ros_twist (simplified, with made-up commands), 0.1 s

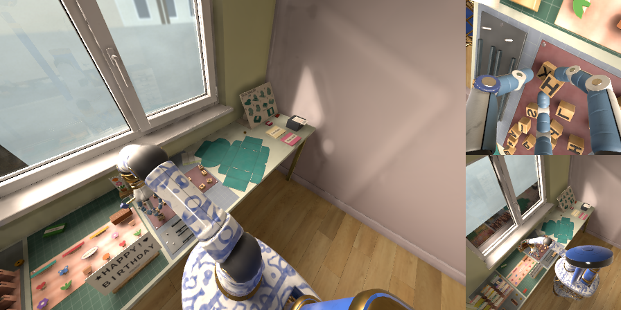R 508 99 829, -43 6 -90, 89 -15 -43, 34, tips 0 -24 147, 22 12 147, -22 13 147. Base. Head -46 44. Camera -2 93 1537, 50 -52 -69, -72 -69 0

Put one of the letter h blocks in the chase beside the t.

twist: {linear: {x: -0.237, y: -0.122, z: 0.002}, angular: {x: 0.03, y: 0.01, z: -1.93}}
gripper: {position: 0.029}
thumb: {thumb_x: 0.000, thumb_y: 0.000, thumb_z: 0.000}
index: {index_x: -0.012, index_y: -0.007, index_z: 0.002}
middle: {middle_x: 0.006, middle_y: -0.009, middle_z: -0.009}
cmd_vel: {linear: {x: 0.000, y: 0.000}, angular: {z: 0.00}}
head: {pan: 0.00, tilt: 0.00}
